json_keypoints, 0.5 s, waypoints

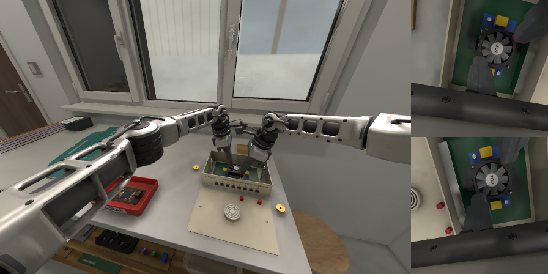R 558 -27 72, 1 32 -95, 100 0 1, 0. L 608 32 71, 1 -32 -95, -100 0 -1, 0. Base. Camera 124 21 429, 86 21 -47, 24 -97 0
{"right": {"points": [556.3, -65.5, 185.3, 547.9, -26.8, 71.6, 567.9, -26.8, 71.8]}, "left": {"points": [606.5, 69.6, 185.2, 598.1, 31.6, 71.2, 618.1, 31.6, 71.5]}, "base": [0.0, 0.0, 0.000]}

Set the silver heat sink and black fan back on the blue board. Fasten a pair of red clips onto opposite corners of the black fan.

{"right": {"points": [558.1, -64.4, 159.6, 547.9, -26.8, 45.7, 567.9, -26.8, 45.7]}, "left": {"points": [608.2, 67.2, 171.3, 598.6, 29.7, 57.3, 618.6, 29.7, 57.4]}}
